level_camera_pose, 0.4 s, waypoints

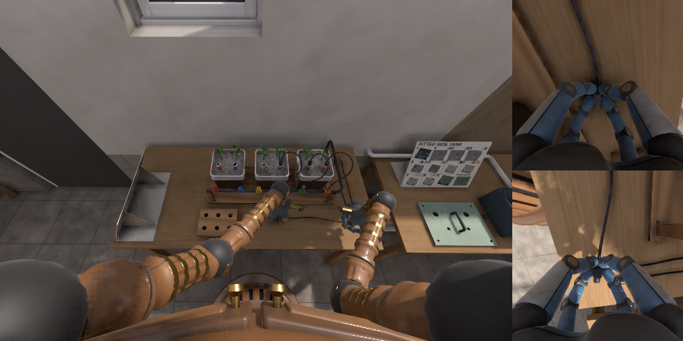R 454 1049 355, -16 99 3, 81 11 58, 14, tips 0 -11 179, 12 4 179, 2 23 177, -22 -3 177. L 119 1110 422, 6 100 -2, 47 -4 -88, 18, tips 0 16 179, 17 0 180, 1 -21 178, -21 1 178. Base. Head 0 57. Camera 1116, 0 84 54, 100 0 0
R613762339484599503581511558014t500500500i500500500m500500500r500500500 L530777356506600498547496412018t500500500i500500500m500500500r500500500 B500500500 E500500

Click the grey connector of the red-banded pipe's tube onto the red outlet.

R614762339484599503581511558000t500507496i489496494m498495498r505503498 L529778355506600498547495412001t500491500i490500499m499498501r498498501
